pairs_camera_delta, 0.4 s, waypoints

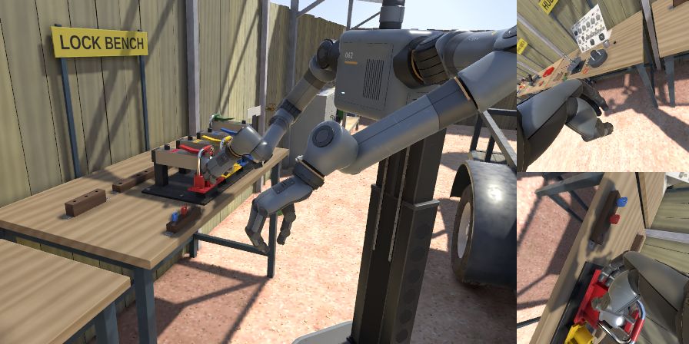R -141 16 1357, -13 32 94, -85 45 -27, 34, tips 17 21 124, 26 72 125, 6 72 125, -15 73 121. L 25 132 743, -3 94 33, 97 -6 25, 24, tips 17 -27 124, 25 -67 125, 6 -67 125, -14 -67 121. Base. Camera 1437, 3 -94 -33

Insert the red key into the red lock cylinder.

R: position x=-30 y=+3 z=-41 rotation rx=-18.5 ry=+16.6 rz=+14.1 grip=-1 thumb thumb_x=+0 thumb_y=+0 thumb_z=+0 index index_x=+0 index_y=+0 index_z=+0 middle middle_x=+0 middle_y=+0 middle_z=+0 ring ring_x=+0 ring_y=-1 ring_z=+0 | L: position x=+1 y=+0 z=-1 rotation rx=+0.3 ry=-0.5 rz=-0.4 grip=+1 thumb thumb_x=+0 thumb_y=+0 thumb_z=+0 index index_x=+0 index_y=-1 index_z=+0 middle middle_x=+0 middle_y=+0 middle_z=+0 ring ring_x=+0 ring_y=+0 ring_z=+0 | base forward=+0 left=+0 turn_left=+0.0
